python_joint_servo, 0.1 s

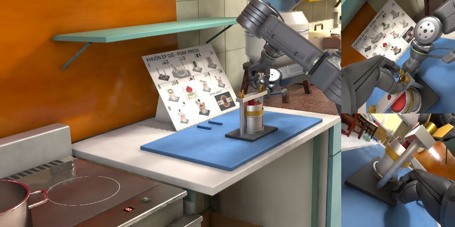R joints 82 43 -95 90 130 -40 -57, 529 -62 42, 0 30 -95, 17 94 29, 1, tips 13 32 104, 20 47 105, 5 46 105, -8 34 56, -18 33 50. L joints 127 10 -114 105 84 -62 89, 486 -56 183, 0 1 -100, -99 15 1, 23, tips 14 -21 104, 20 -57 105, 5 -56 105, -8 -34 56, -18 -33 50. Torso joints 703. Base. Camera -406 1464 533, 64 -73 -24, -76 -65 -5
right.servo_j([1.429, 0.758, -1.665, 1.576, 2.269, -0.701, -0.998])
right.gripper.move(0.001)
right.move_thumb(0.013, 0.032, 0.104)
right.move_index(0.020, 0.047, 0.105)
right.move_middle(0.005, 0.046, 0.105)
right.move_ring(-0.008, 0.034, 0.056)
right.move_little(-0.018, 0.033, 0.050)
left.servo_j([2.222, 0.176, -1.985, 1.834, 1.463, -1.085, 1.552])
left.gripper.move(0.023)
left.move_thumb(0.014, -0.021, 0.104)
left.move_index(0.020, -0.057, 0.105)
left.move_middle(0.005, -0.056, 0.105)
left.move_ring(-0.008, -0.034, 0.056)
left.move_little(-0.018, -0.033, 0.050)
torso.move(0.703)
base.move(0.000, 0.000, 0.000)

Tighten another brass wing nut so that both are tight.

right.servo_j([1.416, 0.756, -1.666, 1.566, 2.270, -0.701, -1.012])
right.gripper.move(0.019)
right.move_thumb(0.010, 0.015, 0.107)
right.move_index(0.020, 0.046, 0.106)
right.move_little(-0.018, 0.033, 0.051)
left.servo_j([2.163, 0.283, -1.956, 1.854, 1.458, -0.913, 1.187])
left.gripper.move(0.021)
left.move_thumb(0.011, -0.022, 0.105)
left.move_index(0.020, -0.056, 0.105)
left.move_middle(0.005, -0.056, 0.106)
left.move_little(-0.018, -0.033, 0.051)
